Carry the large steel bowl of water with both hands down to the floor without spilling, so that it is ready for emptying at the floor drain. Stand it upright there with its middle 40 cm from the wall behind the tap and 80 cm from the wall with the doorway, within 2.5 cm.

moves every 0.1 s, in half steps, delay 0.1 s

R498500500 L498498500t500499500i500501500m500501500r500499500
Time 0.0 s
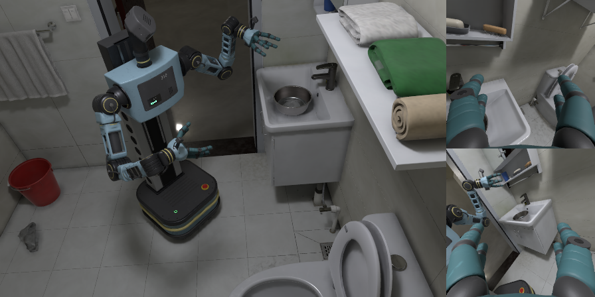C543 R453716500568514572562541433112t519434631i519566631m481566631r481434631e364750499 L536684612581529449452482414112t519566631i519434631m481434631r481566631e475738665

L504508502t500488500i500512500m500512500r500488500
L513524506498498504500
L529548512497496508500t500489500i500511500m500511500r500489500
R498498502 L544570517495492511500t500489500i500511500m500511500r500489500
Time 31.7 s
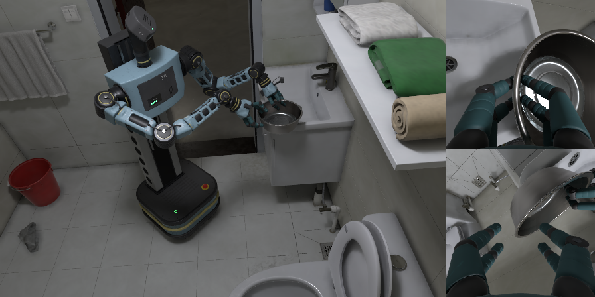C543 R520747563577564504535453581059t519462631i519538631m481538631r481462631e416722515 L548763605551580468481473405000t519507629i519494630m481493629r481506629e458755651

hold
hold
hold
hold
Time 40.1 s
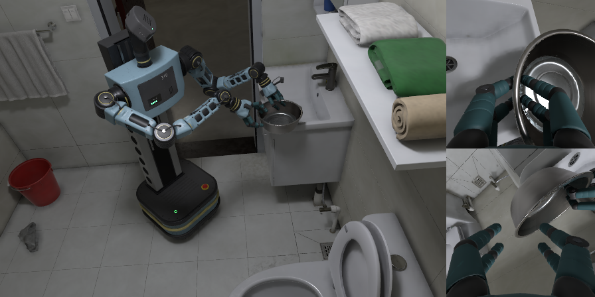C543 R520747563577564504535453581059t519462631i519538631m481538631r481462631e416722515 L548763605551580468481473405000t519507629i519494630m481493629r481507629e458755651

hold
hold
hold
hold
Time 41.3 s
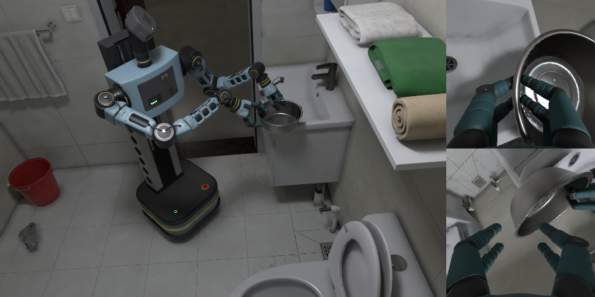C543 R520747563577564504535453581059t519462631i519538631m481538631r481462631e416722515 L548763605551580468481473405000t519507629i519494630m481493629r481507629e458755651

hold
hold
hold
hold
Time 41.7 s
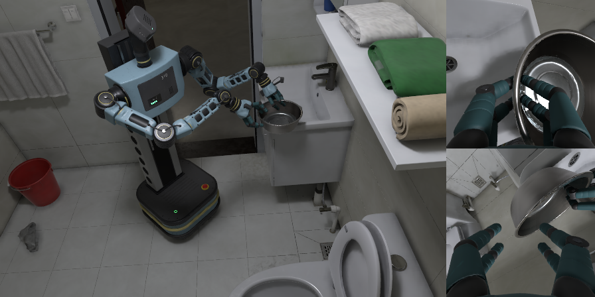C543 R520747563577564504535453581059t519462631i519538631m481538631r481462631e416722515 L548763605551580468481473405000t519507629i519494630m481493629r481507629e458755651

hold
hold
hold
hold
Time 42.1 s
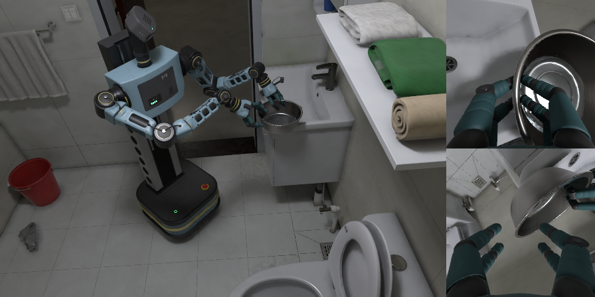C543 R520747563577564504535453581059t519462631i519538631m481538631r481462631e416722515 L548763605551580468481473405000t519507629i519494630m481493629r481507629e458755651

hold
Li500530479r500475484
hold
hold
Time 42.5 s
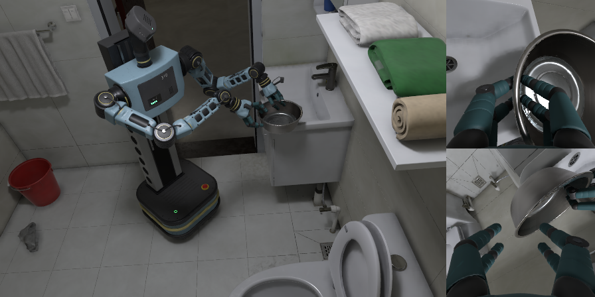C543 R520747563577564504535453581059t519462631i519538631m481538631r481462631e416722515 L548763605551580468481473405000t519507629i519494630m481493629r481507629e458755651

hold
hold
hold
hold
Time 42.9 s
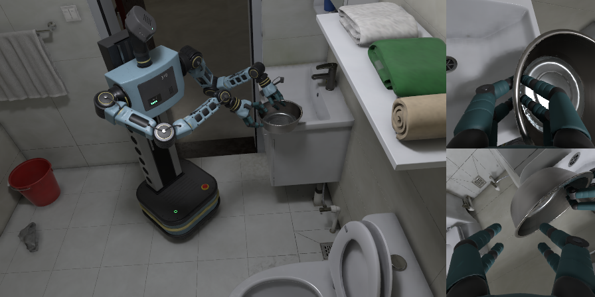C543 R520747563577564504535453581059t519462631i519538631m481538631r481462631e416722515 L548763605551580468481473405000t519507629i519494630m481493629r481507629e458755651

hold
hold
hold
hold
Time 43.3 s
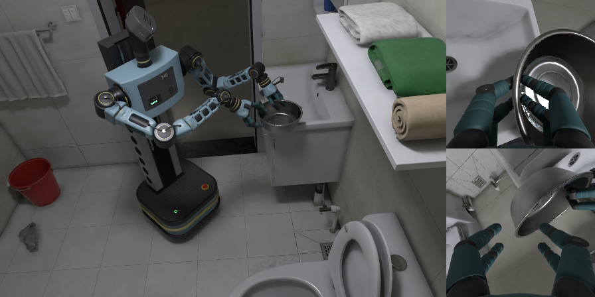C543 R520747563577564504535453581059t519462631i519538631m481538631r481462631e416722515 L548763605551580468481473405000t519507629i519494630m481493629r481507629e458755651

hold
hold
hold
hold
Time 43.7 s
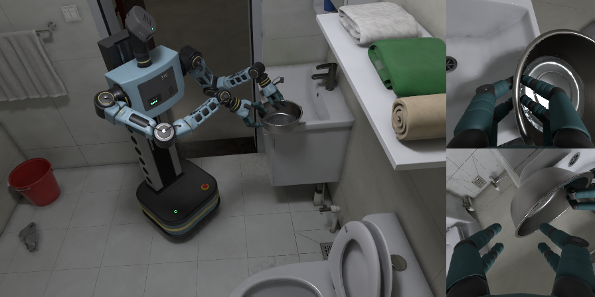C543 R520747563577564504535453581059t519462631i519538631m481538631r481462631e416722515 L548763605551580468481473405000t519507629i519494630m481493629r481507629e458755651

hold
hold
hold
hold
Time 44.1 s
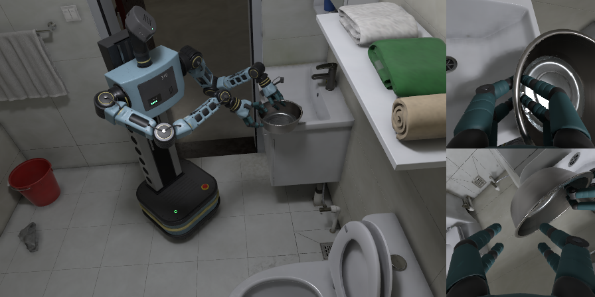C543 R520747563577564504535453581059t519462631i519538631m481538631r481462631e416722515 L548763605551580468481473405000t519507629i519494630m481493629r481507629e458755651

hold
hold
hold
hold
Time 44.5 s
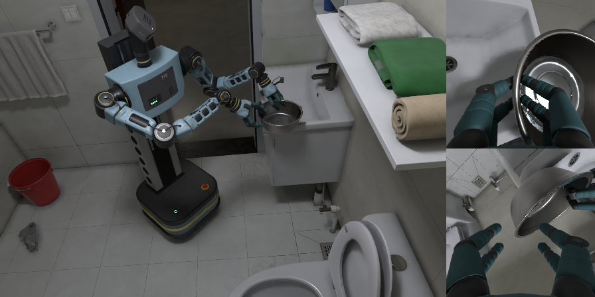C543 R520747563577564504535453581059t519462631i519538631m481538631r481462631e416722515 L548763605551580468481473405000t519507629i519494630m481493629r481507629e458755651

hold
hold
hold
hold
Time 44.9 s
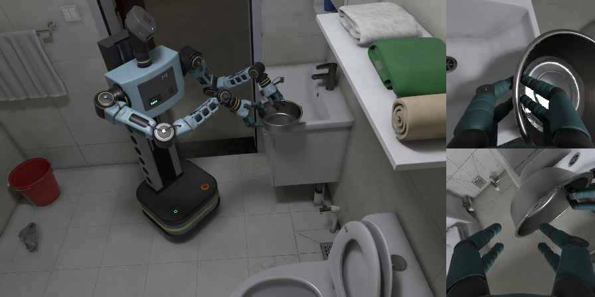C543 R520747563577564504535453581059t519462631i519538631m481538631r481462631e416722515 L548763605551580468481473405000t519507629i519494630m481493629r481507629e458755651

hold
hold
hold
hold
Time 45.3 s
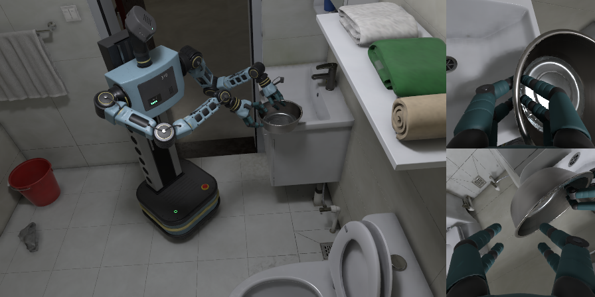C543 R520747563577564504535453581059t519462631i519538631m481538631r481462631e416722515 L548763605551580468481473405000t519507629i519494630m481493629r481507629e458755651

hold
hold
hold
hold
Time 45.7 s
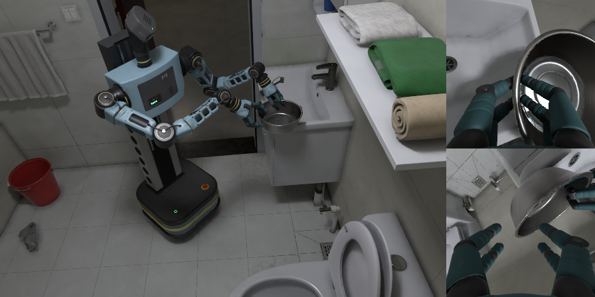C543 R520747563577564504535453581059t519462631i519538631m481538631r481462631e416722515 L548763605551580468481473405000t519507629i519494630m481493629r481507629e458755651

hold
hold
hold
hold
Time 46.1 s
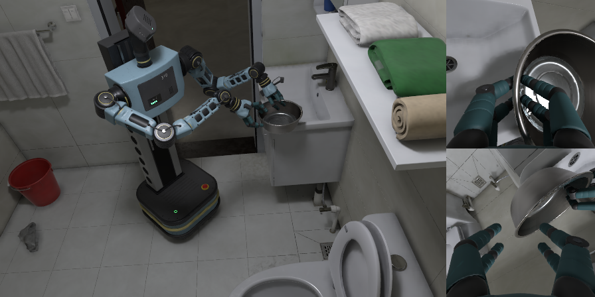C543 R520747563577564504535453581059t519462631i519538631m481538631r481462631e416722515 L548763605551580468481473405000t519507629i519494630m481493629r481507629e458755651

hold
hold
hold
hold
